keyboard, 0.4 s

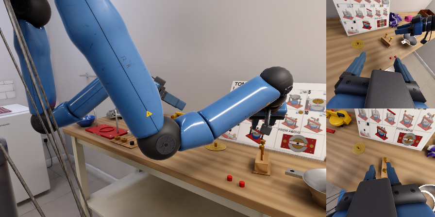R 310 233 716, 16 71 69, 97 0 -23, 34. L 44 165 782, 83 56 6, 15 -12 -98, 84. Base. Camera 403, -1 22 98, 100 5 0

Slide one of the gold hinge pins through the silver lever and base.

R> d5 f19 s1 L> d22 f23 s16 i1 e5 j2 x40 B 0 1 0.0
